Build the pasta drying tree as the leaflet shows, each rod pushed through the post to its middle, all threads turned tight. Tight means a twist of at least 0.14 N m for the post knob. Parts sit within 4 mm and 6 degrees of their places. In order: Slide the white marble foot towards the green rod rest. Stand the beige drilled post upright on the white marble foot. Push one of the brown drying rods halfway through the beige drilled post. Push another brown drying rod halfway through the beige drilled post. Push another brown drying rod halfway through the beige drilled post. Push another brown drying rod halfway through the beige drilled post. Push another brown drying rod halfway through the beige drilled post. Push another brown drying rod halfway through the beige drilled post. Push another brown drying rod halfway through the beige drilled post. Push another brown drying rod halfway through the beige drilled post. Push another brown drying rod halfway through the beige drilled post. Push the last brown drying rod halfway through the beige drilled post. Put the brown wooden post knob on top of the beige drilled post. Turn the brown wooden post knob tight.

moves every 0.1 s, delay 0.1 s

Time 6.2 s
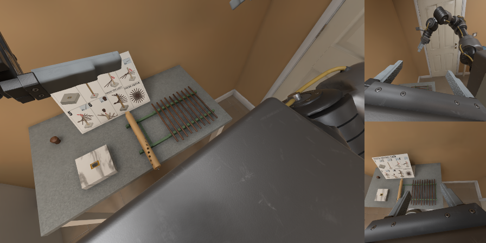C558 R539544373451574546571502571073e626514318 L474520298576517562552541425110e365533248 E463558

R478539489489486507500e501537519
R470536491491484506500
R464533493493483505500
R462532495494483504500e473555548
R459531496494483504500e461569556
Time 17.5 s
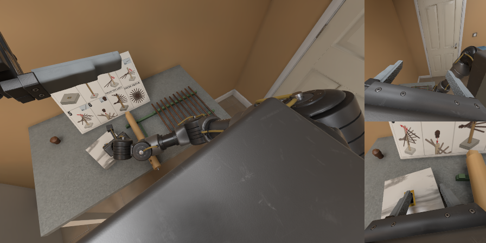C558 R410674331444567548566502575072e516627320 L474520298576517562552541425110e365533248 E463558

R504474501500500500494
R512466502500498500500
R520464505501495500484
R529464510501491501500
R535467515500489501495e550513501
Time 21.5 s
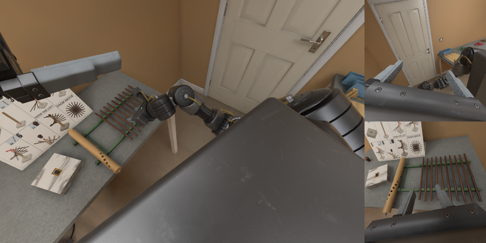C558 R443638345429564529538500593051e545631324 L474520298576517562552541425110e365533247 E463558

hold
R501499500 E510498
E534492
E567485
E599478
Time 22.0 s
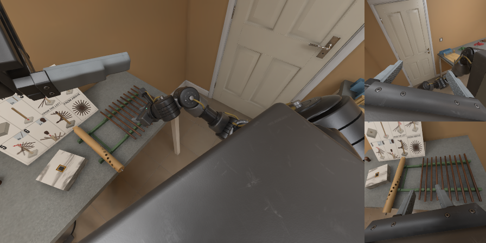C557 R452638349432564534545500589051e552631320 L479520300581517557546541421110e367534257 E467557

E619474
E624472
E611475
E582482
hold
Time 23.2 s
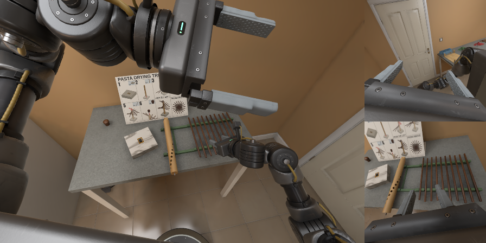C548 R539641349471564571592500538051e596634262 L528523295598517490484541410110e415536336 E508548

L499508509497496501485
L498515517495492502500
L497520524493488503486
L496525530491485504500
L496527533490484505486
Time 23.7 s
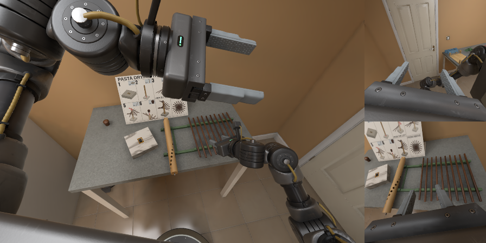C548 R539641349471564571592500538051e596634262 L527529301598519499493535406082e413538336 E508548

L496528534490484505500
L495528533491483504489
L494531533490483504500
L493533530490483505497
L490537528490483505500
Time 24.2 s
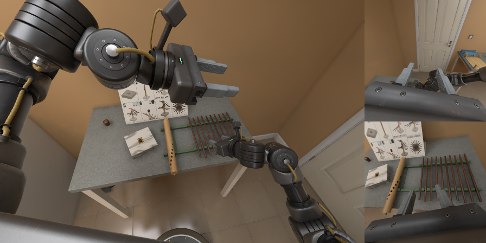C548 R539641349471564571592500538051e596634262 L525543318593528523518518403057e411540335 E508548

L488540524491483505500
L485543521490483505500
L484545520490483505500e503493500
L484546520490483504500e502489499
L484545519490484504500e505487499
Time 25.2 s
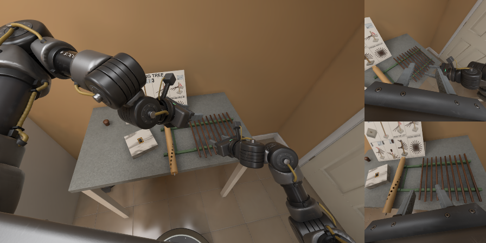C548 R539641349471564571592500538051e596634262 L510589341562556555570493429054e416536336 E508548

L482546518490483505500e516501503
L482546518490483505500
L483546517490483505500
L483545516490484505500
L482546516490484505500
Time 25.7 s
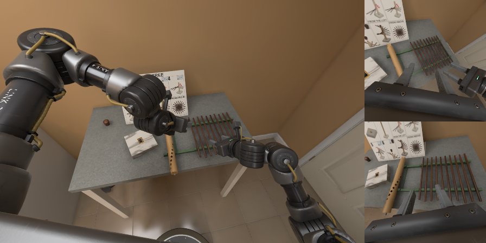C548 R539641349471564571592500538051e596634262 L500615351537572559590489457054e424540338 E508548

L482545516490484504500
L482546516490483504500
L483545515490483504500e508524501
L484544515490484505500e510521501
L483545515490484505500
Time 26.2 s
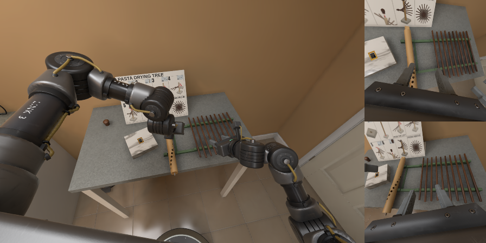C548 R539641349471564571592500538051e596634262 L491639359514584552599491487054e427554339 E508548

L483545515490483504500
L484544514491485504500
L486542514492487503500
L489538512494490502500
L493533509497493502500
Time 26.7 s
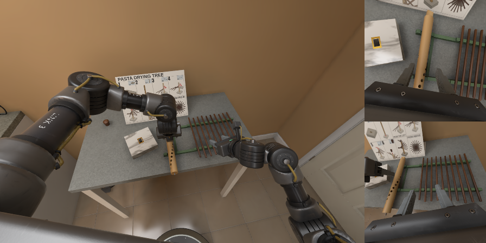C548 R539641349471565571592500538051e596634262 L483662367496592538599498515054e432567338 E508548

L496523506499497501500
L498513504
L499505502
hold
hold
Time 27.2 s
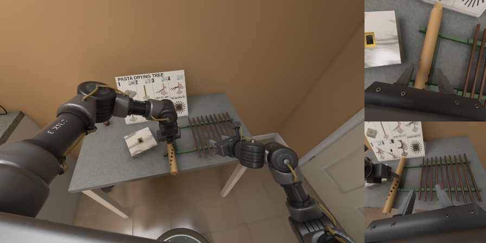C548 R539641349471564571592500538051e596634262 L481671370493593536598500519054e434574337 E508548

hold
L500503502
L499507504
L499512506
L499514506
L499516504
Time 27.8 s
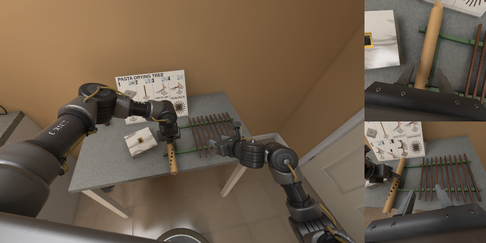C548 R539641349471564571592500538051e596634262 L481673371493593536598500519054e435576337 E508548

L500515502
L500513500
L500509500
hold
hold
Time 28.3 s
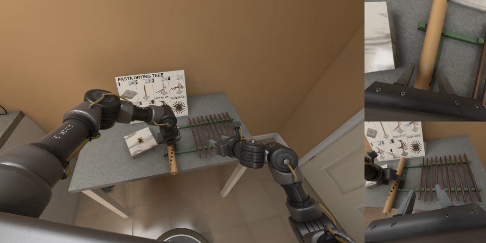C548 R539641349471564571592500538051e596634262 L481680372493593536598500519054e436581335 E508548

hold
L500500500500500500460
L500500500500500500460
L500500499500500500460
L500500499500500500460
L500500500500500500490
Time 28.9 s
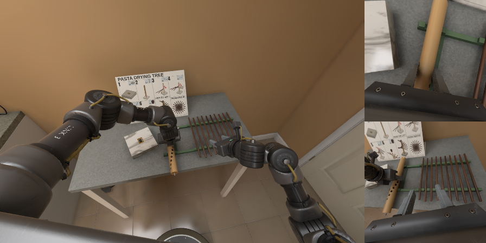C548 R539641349471564571592500538051e596634262 L481681372493593536598500519036e436581335 E508548

L500500500500500500490
L500500500500500500490
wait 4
L500496500
L499490500
L499481500
L499474500
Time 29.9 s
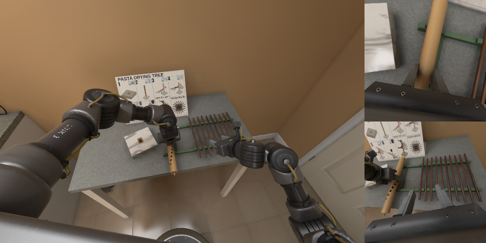C548 R539641349471565571592500538051e596634262 L481679372493593536598500519035e436580335 E508548

L497470500499498497500
L493471499498495494500
L487474499497491491500
L484476499496489489500
L481477499495488487500
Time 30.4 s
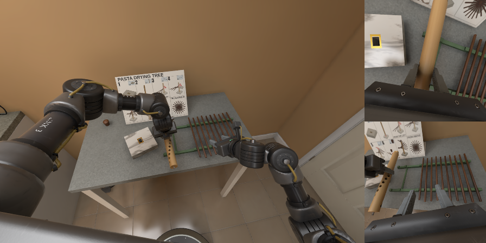C548 R539641349471564571592500538051e596634262 L477664372499594533596491528035e426572337 E508548

L481478499495488486500
L481478499495487485500
L481478499496487486500
L481478499496487486500
L482479500495487486500
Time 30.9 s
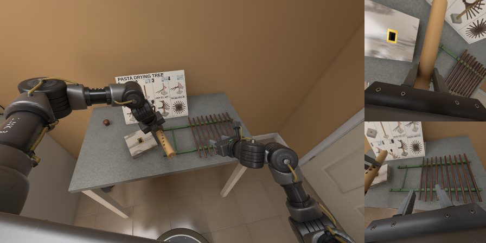C548 R539641349471564571592500538051e596634262 L468654371514595527584474548035e404567333 E508548

L483481500495487486500
L485482499495487486500
L489484499496487486500
L491487500496487485500
L493489500495487485500
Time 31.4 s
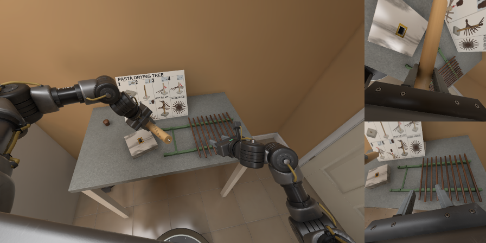C548 R539641349471564571592500538051e596634262 L460644371534591525558459570035e386566324 E508548

L493489500495487486500
L493489500496487486500
L493489500496487486500
L492489500495487486500
L493488501496487486500
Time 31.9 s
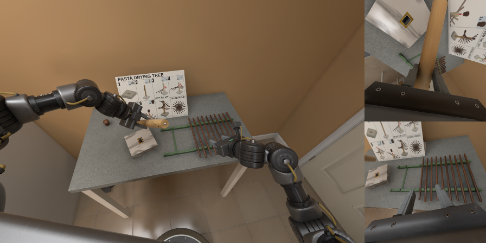C548 R539641349471564571592500538051e596634262 L456639372550582527528455585035e375569316 E508548

L493488500496487485500e482502482
L493489500496488485500
L492488501496488486500
L492488501495487486500
L492488501495487486500
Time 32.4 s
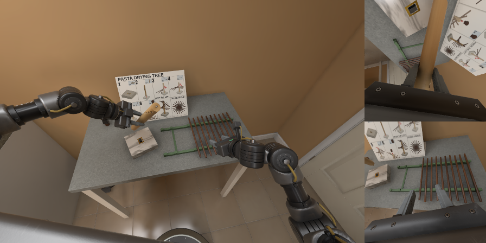C548 R539641349471564571592500538051e596634262 L452633372563570534497459591035e366571306 E508548

L492489501496487486500
L492489501496487486500
L491488501496487485500
L491488501496487485500
L491488502496487486500
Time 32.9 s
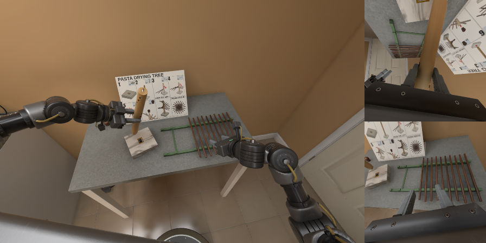C548 R539641349471564571592500538051e596634262 L448628373570556544466472590035e359573297 E508548

L491488501495487486500
L492488501496487486500
L491489501496487486500
L492491501496488487500
L492497501497490489500
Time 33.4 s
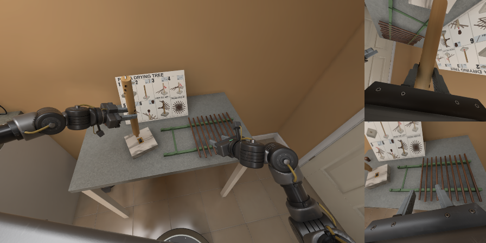C548 R539641349471564571592500538051e596634262 L443622374570543557441491580035e355574289 E508548

L495505501497493492500
L497512501499496495500
L499516500500498498500
L500514499
L500509499
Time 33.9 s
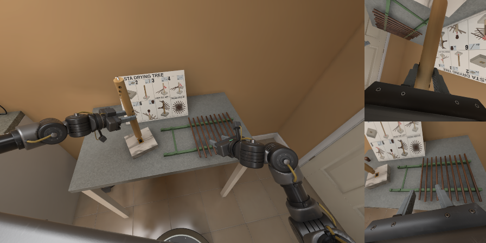C548 R539641349471565571592500538051e596634262 L441627374569537562433500574035e354577286 E508548

L500504500
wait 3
L500499499
hold
L500499498
hold
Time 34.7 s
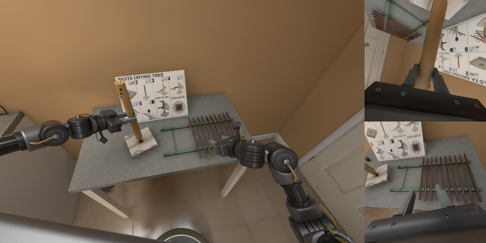C548 R539641349471564571592500538051e596634262 L441629374569537562433500574035e355578287 E508548

hold
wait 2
L500501500
L500503499500501500500
L501504499
L501505499
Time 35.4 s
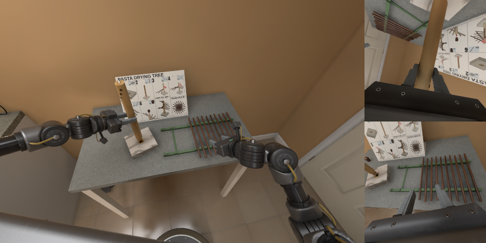C548 R539641349471564571592500538051e596634262 L441629374569537562433500575035e355579287 E508548

L501505499500500499500e501499503
L500505499e501500502
L500504500
L500506500
L500506499
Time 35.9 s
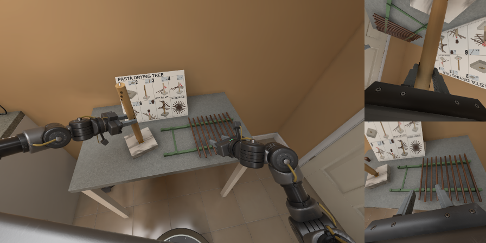C548 R539641349471564571592500538051e596634262 L441632374570537562434500575035e355579287 E508548

L500505499
L500505499
L501505499
L501505499
L500505500
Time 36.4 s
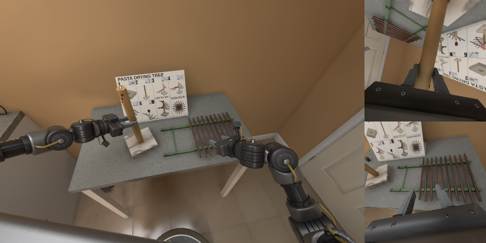C548 R539641349471564571592500538051e596634262 L441635374570537562434500575035e356581288 E508548

L500505500
L500505499
L500504499
hold
hold
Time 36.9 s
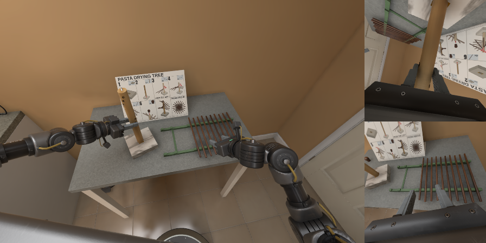C548 R539641349471564571592500538051e596634262 L441638374570537562434500575035e357583288 E508548

hold
L500500500
hold
hold
hold
hold
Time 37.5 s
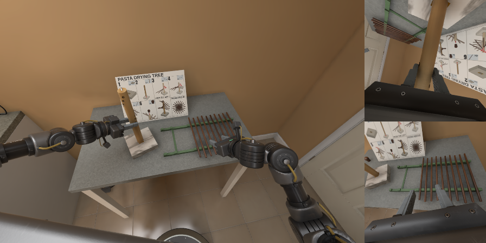C548 R539641349471564571592500538051e596634262 L441638374570537562434500575035e357583288 E508548

L500499500
hold
hold
L500499499500500500525
L500500499
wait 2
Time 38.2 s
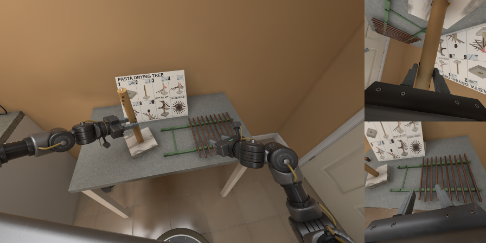C548 R539641349471564571592500538051e596634262 L441638374570537562434500575045e357583288 E508548

hold
hold
R500500500500500500496
R503502501 L498499498
R509505502500501500486 L496498495
R520509504501502500500 L491495490
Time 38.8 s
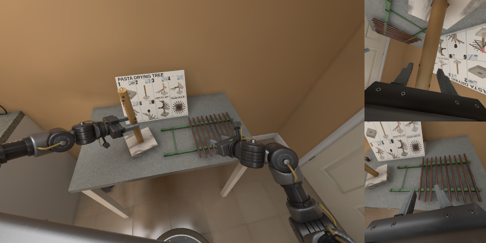C548 R539642350471564571592500538047e596634262 L441638374570537562434500575060e357582287 E508548

R531514507501504501489 L484491485
R541519510501505501500 L480485482501501502500
R546522512502505501494 L480479481502502503500
R549523513502505501500e514500477 L484474484505505505500
R550524513502506501500 L491470489507507508503
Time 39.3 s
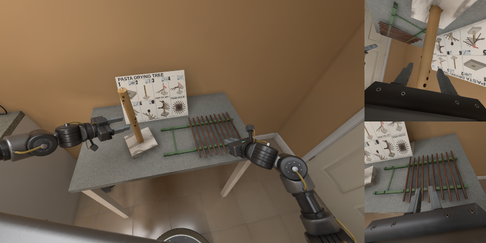C548 R558651355475563573595501532020e603635252 L432631365569538561435497576060e351575280 E508548

R550524513502506501500 L497467495509509511500
R549524513502506500500 L500466498510510513500
R546525513501505500500 L501465499511510513500
R541525513501505501500 L502464499511510513500
R531525512501504501500e499501501 L502465499511510513500
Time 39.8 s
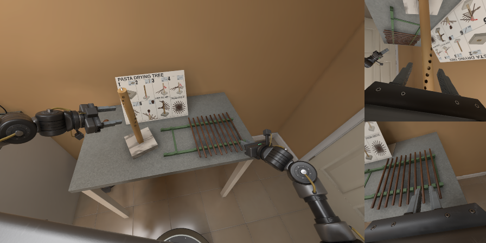C548 R580663361481561577597501523020e610633246 L430615363571542557449474582063e346564275 E508548

R521525511501503500500 L501464499511511513500
R509520508 L501467499511511513500
R503515506 L501469500511510513500
R499509503 L502475499510510513500
L502481499510510513500
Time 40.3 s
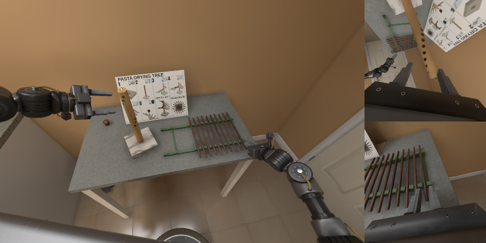C548 R590674366483560578598502520020e609634247 L431597363570547553474448581063e346558274 E508548

L501488499511510513500
L501492499511510513500
L501494499511510513500
L501495500511510512500
L501496500511510513500
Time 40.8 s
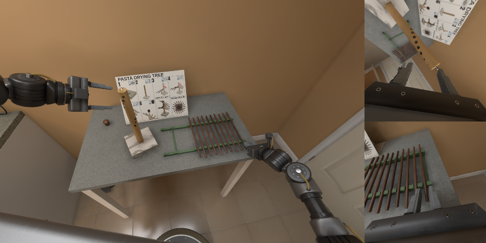C548 R590675366484560578598502519020e608634248 L432591362568554550505429570063e347557277 E508548

L501495500511510513500
L502495499511510513500
L502495499511510513500
L501495499511510513500
L501495500510510513500
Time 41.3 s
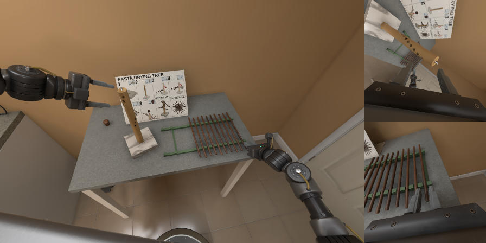C548 R590675366484560578598502519020e608634248 L432588362563559550534421551063e348556281 E508548

L501495500511510513500e502494507
L501495500511510513500
L500495499511510513500
L501495499510510513500
L501495500511510513500
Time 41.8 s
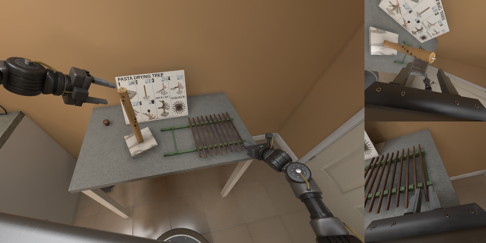C548 R590675366484560578598502519020e608634248 L433586362558564551560424527063e349554284 E508548

L501495500511510513500
L500495500511510513500
L500494500511510513500
L501494500511510513500
L501495500511510513500
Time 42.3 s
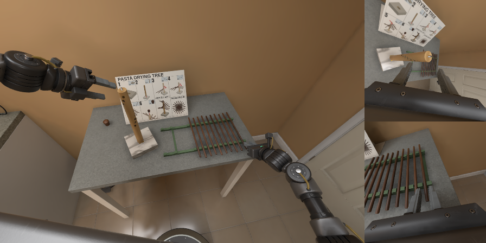C548 R590675366484560578598502519020e608634248 L433583362552567553579438500063e351553287 E508548

L501495500510510513500
L501495500511510513500
L501494500511510513500
L501494500511510513500
L501494500511510513500
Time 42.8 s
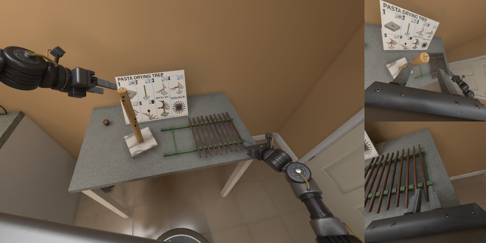C548 R590675366484560578598502519020e608634248 L433581362547567557588458477063e352551290 E508548

L501494500511510513500
L501494500511510513500
L501495501510510513500
L502498503509509511500
L504502505508508510500
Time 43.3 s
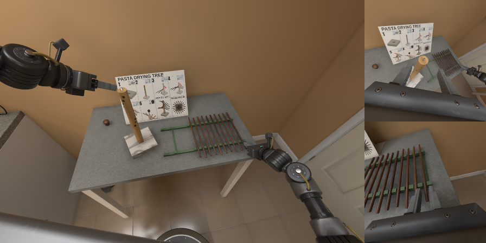C548 R590675366484560578598502519020e608634248 L434578362542566562588489453063e354550292 E508548

L506509508506505507500
L507515511504503504500
L507516511
L505512509
L503507505
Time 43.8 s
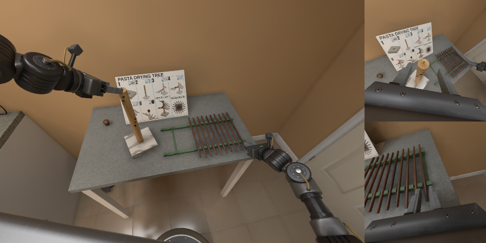C548 R590675366484560578598502519020e608634248 L437583367541565565585500447063e356553296 E508548

hold
hold
hold
hold
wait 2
L500500501
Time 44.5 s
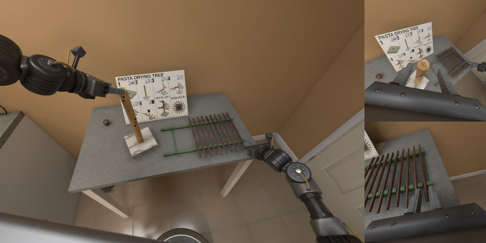C548 R590675366484560578598502519020e608634248 L437584368541564565585500447063e356554297 E508548

hold
L500500501
hold
hold
R500500500
R499503503 L501503503
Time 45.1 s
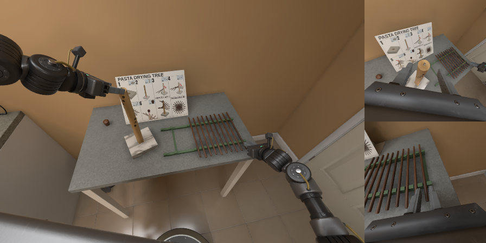C548 R590675366484560578598502519020e608634248 L437584368541564565585500447063e356554297 E508548

R498507506500501500500 L502506506
R498512508 L504510511
R499515507 L506512513
R499515504 L506512511e506504507
R499513501 L505508507e502501504
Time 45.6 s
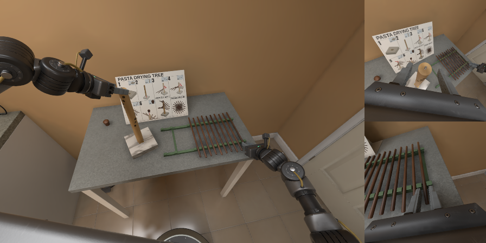C548 R589680369484560578598502519020e606634250 L439589373541565565585500447063e358556299 E508548

L502503503
R500502499
hold
R500500500500500500480 L500499500500500500460
L501500501500500500460
